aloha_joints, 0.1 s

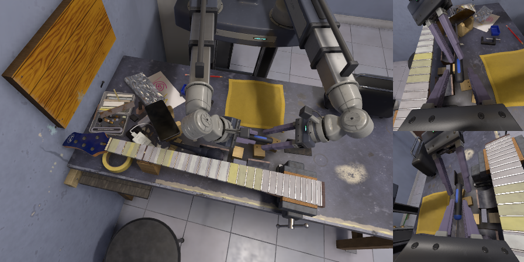R joints -9 120 120 47 -103 119, 601 93 157, -34 67 -66, 87 -4 -50, 18. L joints 15 74 90 46 -101 79, 596 139 151, 0 -73 -69, -100 1 0, 45. Torso joints 555. Camera 956 -5 797, -47 -11 -88, -22 98 0
[0.253, 0.074, 0.090, 0.796, -1.757, 1.384, 0.56, -0.163, 0.120, 0.120, 0.826, -1.803, 2.082, 0.22, 0.555]

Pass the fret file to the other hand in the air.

[0.247, 0.073, 0.089, 0.786, -1.746, 1.388, 0.56, -0.163, 0.121, 0.121, 0.827, -1.803, 2.083, 0.00, 0.555]
